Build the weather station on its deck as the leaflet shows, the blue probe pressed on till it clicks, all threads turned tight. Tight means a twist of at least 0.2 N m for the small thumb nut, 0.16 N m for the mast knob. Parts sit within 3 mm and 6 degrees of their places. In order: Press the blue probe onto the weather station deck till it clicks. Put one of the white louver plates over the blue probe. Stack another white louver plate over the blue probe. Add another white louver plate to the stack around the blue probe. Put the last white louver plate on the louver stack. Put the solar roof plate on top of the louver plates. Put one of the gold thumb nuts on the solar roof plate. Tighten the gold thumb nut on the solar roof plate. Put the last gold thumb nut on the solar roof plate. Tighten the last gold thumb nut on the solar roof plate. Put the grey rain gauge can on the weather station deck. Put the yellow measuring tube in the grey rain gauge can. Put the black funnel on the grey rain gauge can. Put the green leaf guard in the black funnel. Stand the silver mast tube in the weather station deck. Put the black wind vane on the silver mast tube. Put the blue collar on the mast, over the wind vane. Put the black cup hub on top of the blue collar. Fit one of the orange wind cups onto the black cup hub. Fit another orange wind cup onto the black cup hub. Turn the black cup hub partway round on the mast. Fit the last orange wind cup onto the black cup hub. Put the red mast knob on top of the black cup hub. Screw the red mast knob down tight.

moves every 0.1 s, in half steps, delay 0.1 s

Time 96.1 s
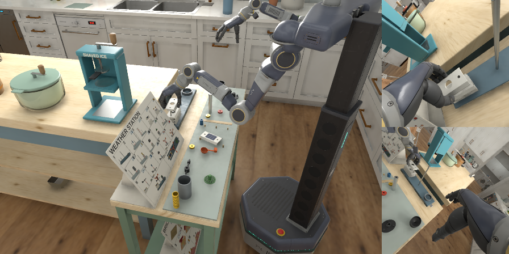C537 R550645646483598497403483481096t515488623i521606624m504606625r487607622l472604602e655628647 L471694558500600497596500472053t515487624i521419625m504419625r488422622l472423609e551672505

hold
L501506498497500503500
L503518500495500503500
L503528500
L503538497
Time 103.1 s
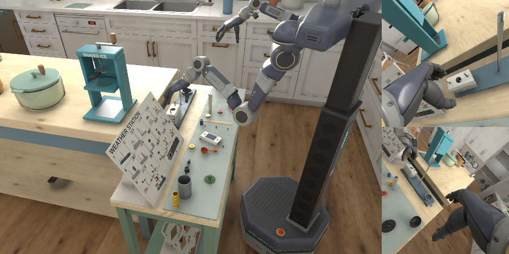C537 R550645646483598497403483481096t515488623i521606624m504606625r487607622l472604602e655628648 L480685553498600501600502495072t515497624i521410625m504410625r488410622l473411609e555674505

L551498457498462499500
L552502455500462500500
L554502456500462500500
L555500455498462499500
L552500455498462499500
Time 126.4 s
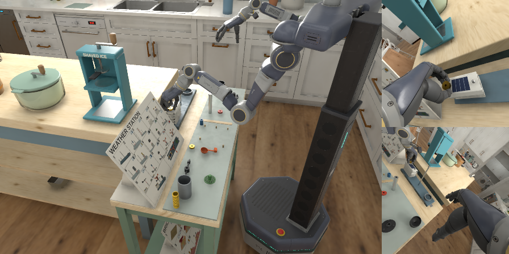C537 R550645646483598497403483481096t515488623i521606624m504606625r487607622l472604602e655628647 L470695552501600502600499505017t515469624i523437624m506436625r490457556l478458551e553673506

L503500497500576497500
L503502497501598498500
L503500497501606498500
L503500497500608500500
L503502497500610500500
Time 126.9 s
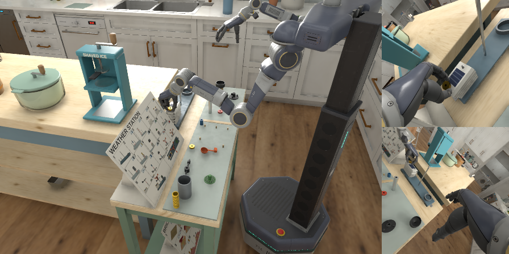C537 R550645646483598497403483481096t515488623i521606624m504606625r487607622l472604602e655628647 L470695551504600500574497432017t516468624i523437625m506436625r490457556l478458551e550672499

L501502498501610498500
L500500497501608498500
L500500497501600498500
L501500498501564498500
L503500497502524501500
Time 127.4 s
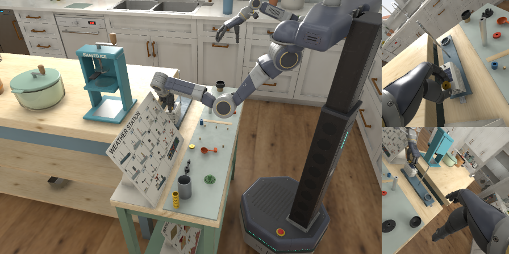C537 R550645646483598497403483481096t515488623i521606624m504606625r487607622l472604602e655628647 L469695551503600497488497401017t516469624i523437625m506436624r490457556l478458551e531658497

Lt498484495
hold
L501500498t499488496i500506498m500507498
L501498498502500501500t500496499i500502499m500503499
L501496498505498504500t501501500i500499500m500499500
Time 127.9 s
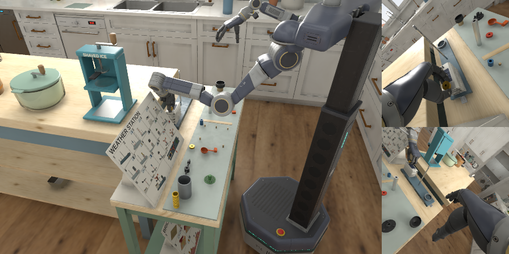C537 R550645646483598497403483481096t515488623i521606624m504606625r487607622l472604602e655628648 L469695551502600498483498401017t515469624i523437624m506436625r490457556l478458551e529656498

L501496498505490504500t501502500i499497500m500498500
L501496498500476503500t501503500i499497500m500497500
L503498500499442502500t500503500i500497500m500497500e540536487
L503498500500410500500t500502500i500498500
L504498501500394500500m500499500
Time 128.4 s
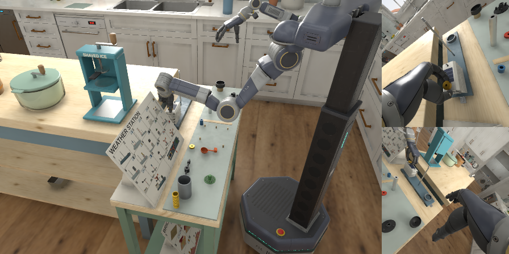C537 R550645646483599497403483481096t515488623i521606624m504606625r487607622l472604602e655628647 L469695551500600499515499401026t516473624i523432625m506432625r490457556l478458551e535662496

L504498501502390501500t500502500r500502504l500502504
L504498501502392501500i501499501m500499500l500501503
L502498501500392500500t499502500r500502507l501502505
L502500501499392502500r500500504l500500503
L502500501499392502500r500500504l500500503
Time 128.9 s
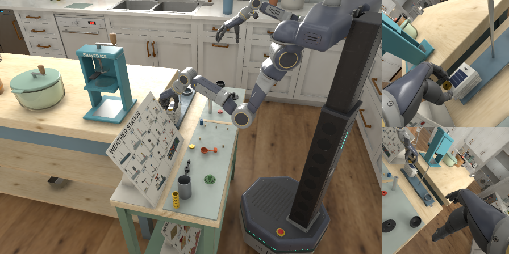C537 R550645646483599497403483481096t515488623i521606624m504606625r487607622l472604602e655628648 L469694551501600500592499462029t515475624i524431626m506431625r490459562l478460556e552673500

L502498501500390500500r500500502l500500502
L502498501498390499500r500500502
L502500501497392500500r500500502l501500501e446462562
L500500500497390500500l501500501
L500498500498390499500r500501501
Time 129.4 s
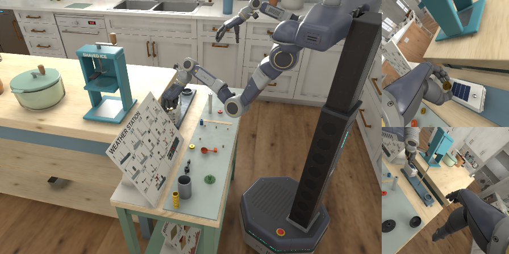C537 R550645646483598497403483481096t515488623i521606624m504606625r487607622l472604602e655628647 L469695552500600500581500559030t515475624i524431626m506431625r490459565l479460558e547669513

L502498501500398500500l500501501
L504498501500438500500
L504496498500478500500
L503498497
hold
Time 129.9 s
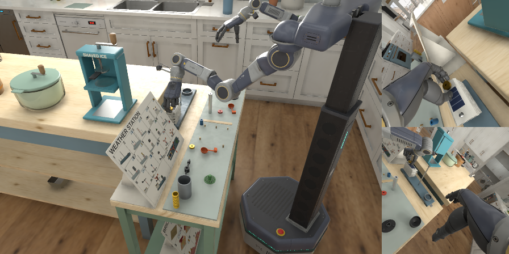C537 R550645646483598497403483481096t515488623i521606624m504606625r487607622l472604602e655628647 L469694552500600500533500594030t515475624i524431626m506431625r490460566l478461559e538657527

Lt500497500i500505500m500504500
L501498498500502500500t500491500i500506500m500510500
L501498498500504500500i500506500m501505500
L501500498500510500500t500497500
L501500498500520500500t500497499i499504499m500502499
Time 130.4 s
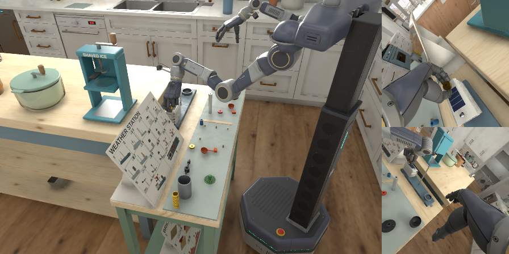C537 R550645646483598497403483481096t515488623i521606624m504606625r487607622l472604602e655628648 L469694552500600499536500593020t515470625i524435626m506436626r490460566l478461560e538658527

L501500498500550500500t501490497i499507498m499506498r500500498l501499498
L501500498500580500500t502482494i498510496m499509496r500500497
L501498498500594500500t502482494i498511496m500509496r500500497l501500497
L501498498500596500500t502481494i498512497m500509497r500500497l500500497
L501498498500596500500r500500497e535532438
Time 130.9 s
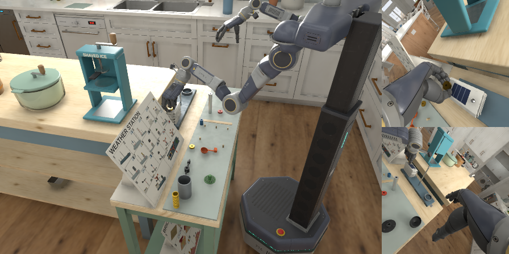C537 R550645646483598497403483481096t515488623i521606624m504606625r487607622l472604602e655628647 L469695552500600499584500555017t515469624i523436625m506438625r490460563l479461557e545667516

L501498498500596500500r500500497l500500498
L501498498501596498500i499511496r500500497l501499498
L503498500501594498500
L503498500500594500500r500499497l500499498
L503498500500596500500
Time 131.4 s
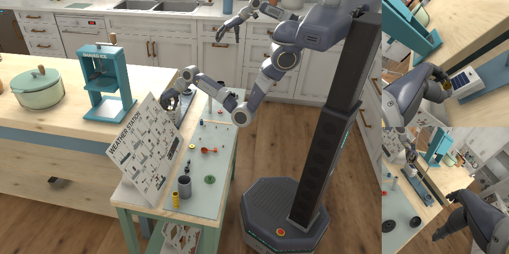C537 R550645646483599497403483481096t515488623i521606624m504606625r487607622l472604602e655628648 L469695551501600499595499469017t515469624i524437626m506438625r490460559l479460553e553673502

L503498500500596500500
L503498500502596501500r499499499l500499499
L503498500503598500500e440462477
L503498500501598498500
L503498500500596500500r500498499l500500499
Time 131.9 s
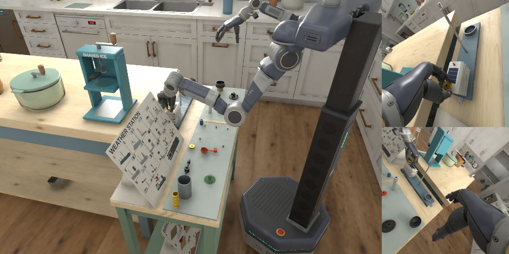C537 R550645646483598497403483481096t515488623i521606624m504606625r487607622l472604602e655628647 L469695551500600499534499406017t515469624i524437625m506439625r490459557l478458552e543668496

L503498500500588500500
L503498500501556498500
hold
hold
hold
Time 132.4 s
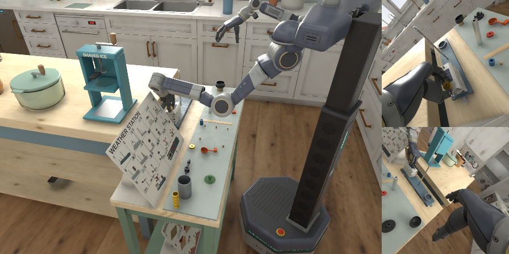C537 R550645646483599497403483481096t515488623i521606624m504606625r487607622l472604602e655628647 L469695551501600500483500401017t515470624i524437625m506439625r490457556l478458551e530656497

hold
Lt501485496i499508498m500506498
L504498498499498502500t500495499i500503499m500502499
L504498498500490500500t500501500i500499500m500499500
L504498498500476500500t500502500i500498500m500498500
L504498498500442500500t500503500i500497500m500497500
L504500498499408502500t501504500i500496500m500496500
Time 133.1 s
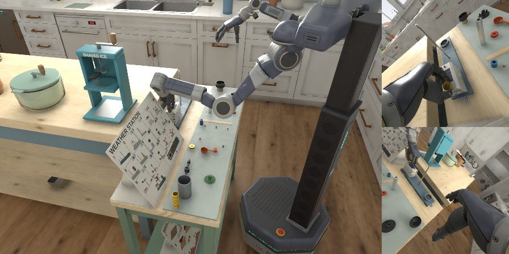C537 R550645646483599497403483481096t515488623i521606624m504606625r487607622l472604602e655628647 L469695551500600499492499400021t515472624i524435626m506437625r490457556l478458551e532659496

L504498498500394503500t500504500i500496500m500494500r500502504l500501504
L503496500502392501500t500502500i499497500m500495500r500501503l500501503
L502498501500392500500m500497500r500502507l501502505
L502500501500392500500m501500500l500500503
L502500501499392502500m500501500r500500504l500500503
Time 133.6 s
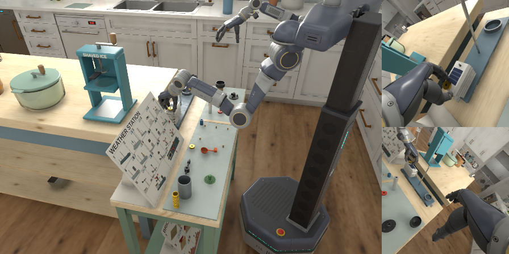C537 R550645646483599497403483481096t515488623i521606624m504606625r487607622l472604602e655628647 L470695551501600499576499435031t515476625i524431626m506429626r490459560l478460554e550672498

L502498501499392502500r500500502l500500502
L500498503499390502500r500500502e473486543
L500498503499390502500l501500501
L500498500499392502500l501500501
L500500500498392499500r500500501
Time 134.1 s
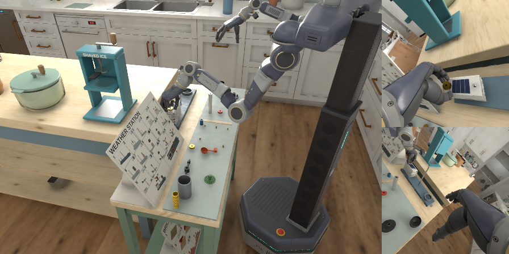C537 R550645646483599497403483481096t515488623i521606624m504606625r487607622l472604602e655628648 L469695552500600500595500532030t515476625i523431626m506430625r490459565l478460558e549671509

L500500500498390499500l500501501
L502498501500398500500
L504496501500438500500
L504496498500478500500
L503498497
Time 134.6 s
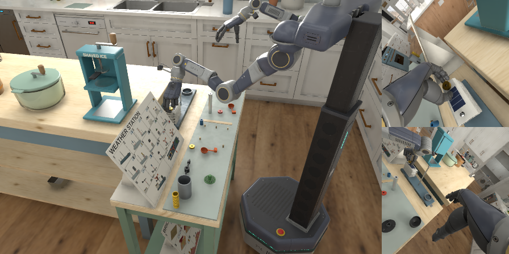C537 R550645647483599497403483481096t515488623i521606624m504606625r487607622l472604602e655628648 L469695552500600500536500593030t515476624i523430626m506430625r490460566l478461559e538658527

hold
Lt500495500i500505500m500505500
hold
L501500498500504500500t500495500i500506500m500506500
L501500498500510500500t500495500i500501500m500506500
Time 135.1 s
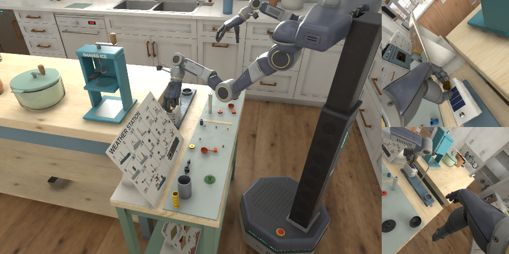C537 R550645646483598497403483481096t515488623i521606624m504606625r487607622l472604602e655628648 L469695552500600500534500594023t515472625i524434626m506434626r490460566l478461559e538658527

L501498498500522500500t500496500m500501500
L501498498500556500500t500497499i500504499m500502499e518532458
L501500498500590500500t500490497i499508498m500505497r500500498l501499498
L503500497500606500500m500507497r500500497
L503498497500608500500t501488496i499507498l501499497
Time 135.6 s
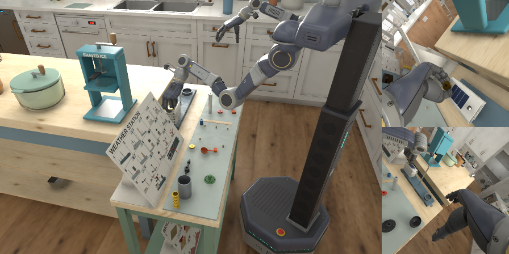C537 R550645646483598497403483481096t515488623i521606624m504606625r487607622l472604602e655628648 L469695552500600499569500572018t515470624i524436626m506436626r490459566l479461559e543665518

L501498498500608500500t501486496i499508498m500507498r500500497
L501498498500610500500t501484495m500508497r500500497l500500498
L501498498500610500500t501483494i498509497m500509496r500500497l500500498e516510451
L501498498500608500500t501482494i498510497r500500497l500500498
L501498498500608500500l500499498
